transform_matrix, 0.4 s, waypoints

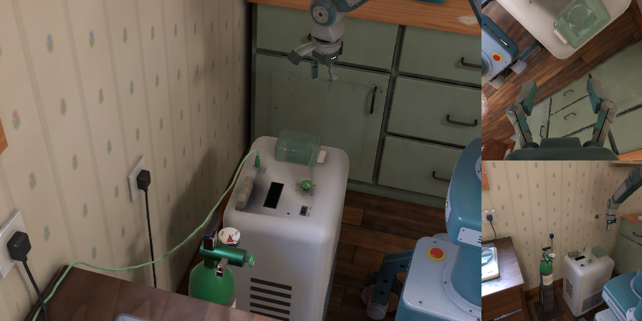R 494 -118 884, -1 0 -100, 83 -55 -1, 54. Base. Camera 170 1239 1817, 28 -70 -65, -93 -37 0
matrix: 0.550 0.835 -0.010 0.494 0.835 -0.551 -0.003 -0.118 -0.008 -0.007 -1.000 0.884; gripper: 0.054
base: 0.000 0.000 0.000

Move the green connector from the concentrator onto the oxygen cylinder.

matrix: 0.550 0.835 -0.007 0.563 0.835 -0.550 -0.002 -0.073 -0.005 -0.005 -1.000 0.826; gripper: 0.044
